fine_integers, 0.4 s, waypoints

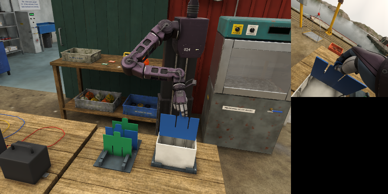R 459 -115 1096, 22 18 -96, 94 -31 15, 0, tips 13 35 104, 20 46 105, 5 45 105, -8 34 50, -17 32 46. Base. Camera 1254 -410 1570, -90 11 -43, 11 99 4
45876,-11525,109557,-24852,-18370,-4444,0,1268,3550,10403,1992,4573,10550,543,4538,10497,-812,3361,5026,-1693,3204,4565,0,0,0

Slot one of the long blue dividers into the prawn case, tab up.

45893,-11595,108541,-24870,-18272,-4440,0,1938,7325,7755,1477,2383,9356,324,2546,9206,-831,3384,5027,-1636,3193,4564,-28,-19,-1
